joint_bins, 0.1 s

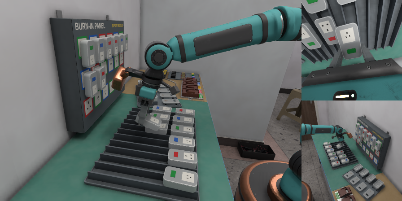R joints 12 12 95 1 63 13, 791 -153 120, 18 -3 -98, 42 91 5, 53. Camera 927 427 437, -24 -89 -39, -97 25 4

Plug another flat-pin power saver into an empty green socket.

131 125 131 127 114 128 111
